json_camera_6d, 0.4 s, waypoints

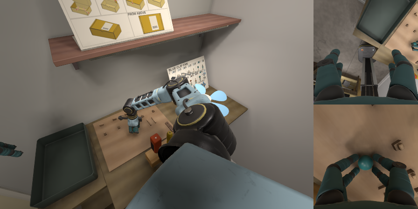R -145 166 834, 0 71 71, 4 -71 71, 30, tips 18 -23 131, 19 23 131, -19 23 131, -19 -23 131. L -425 166 295, 0 71 71, 47 -62 63, 112, tips 19 66 131, 19 -66 131, -19 -66 131, -19 66 131. Base. Head -62 45. Camera 1534, 0 -71 -71
{"right": {"position": [-0.145, 0.166, 0.834], "rotation": [-0.999, -0.026, 0.025, 0.036, -0.706, 0.708], "gripper": 0.030, "thumb": [0.018, -0.023, 0.131], "index": [0.019, 0.023, 0.131], "middle": [-0.019, 0.023, 0.131], "ring": [-0.019, -0.023, 0.131]}, "left": {"position": [-0.425, 0.166, 0.295], "rotation": [-0.883, -0.333, 0.332, 0.470, -0.623, 0.625], "gripper": 0.112, "thumb": [0.019, 0.066, 0.131], "index": [0.019, -0.066, 0.131], "middle": [-0.019, -0.066, 0.131], "ring": [-0.019, 0.066, 0.131]}, "base": [0.000, 0.000, 0.000], "head": [-1.081, 0.784]}

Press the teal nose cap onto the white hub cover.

{"right": {"position": [-0.144, 0.166, 0.833], "rotation": [-0.999, -0.026, 0.024, 0.035, -0.706, 0.707], "gripper": 0.007, "thumb": [0.018, -0.011, 0.131], "index": [0.019, 0.012, 0.131], "middle": [-0.019, 0.012, 0.131], "ring": [-0.019, -0.011, 0.131]}, "left": {"position": [-0.425, 0.166, 0.295], "rotation": [-0.883, -0.333, 0.332, 0.470, -0.623, 0.626], "gripper": 0.112, "thumb": [0.019, 0.066, 0.131], "index": [0.019, -0.066, 0.131], "middle": [-0.019, -0.066, 0.131], "ring": [-0.019, 0.066, 0.131]}, "base": [0.000, 0.000, 0.000], "head": [-1.081, 0.784]}
